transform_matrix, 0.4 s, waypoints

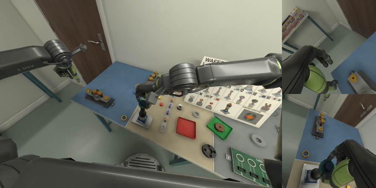R 341 26 185, -10 10 -99, 64 77 1, 22, tips 15 21 124, 15 71 125, 6 45 63, -10 42 56, -22 41 51. L 482 439 174, 0 0 -100, -51 -86 0, 41, tips 15 -19 124, 24 -74 125, 6 -75 125, -10 -40 66, -22 -39 60. Base. Head 6 50. Camera 99 10 544, 63 6 -77, 10 -99 0
right matrix: -0.766 0.636 -0.096 0.341 0.629 0.772 0.096 0.026 0.135 0.014 -0.991 0.185; gripper: 0.022; thumb: 0.015 0.021 0.124; index: 0.015 0.071 0.125; middle: 0.006 0.045 0.063; ring: -0.010 0.042 0.056; little: -0.022 0.041 0.051
left matrix: 0.862 -0.507 -0.004 0.482 -0.507 -0.862 0.004 0.439 -0.005 -0.001 -1.000 0.174; gripper: 0.041; thumb: 0.015 -0.019 0.124; index: 0.024 -0.074 0.125; middle: 0.006 -0.075 0.125; ring: -0.010 -0.040 0.066; little: -0.022 -0.039 0.060
base: 0.000 0.000 0.000
head: 0.101 0.880

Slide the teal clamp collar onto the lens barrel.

right matrix: -0.716 0.638 -0.285 0.342 0.587 0.770 0.250 0.025 0.379 0.012 -0.925 0.152; gripper: 0.007; thumb: 0.016 0.035 0.121; index: 0.017 0.058 0.122; middle: 0.006 0.044 0.063; ring: -0.011 0.042 0.056; little: -0.021 0.041 0.051
left matrix: 0.862 -0.507 -0.004 0.482 -0.507 -0.862 0.004 0.439 -0.006 -0.002 -1.000 0.174; index: 0.024 -0.075 0.125; middle: 0.006 -0.076 0.126; little: -0.021 -0.040 0.059
